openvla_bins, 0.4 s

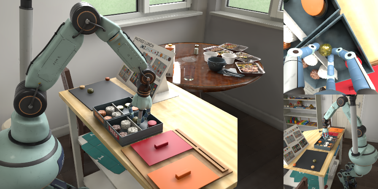R -11 123 1336, -12 84 53, 82 39 -43, 26, tips 0 -42 147, 9 6 147, -10 6 147. Base. Camera 752, 0 -89 -45

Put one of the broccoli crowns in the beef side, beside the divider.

128 132 130 128 128 128 20 128 128 128 128 128 128 128 128 128 128 128 128
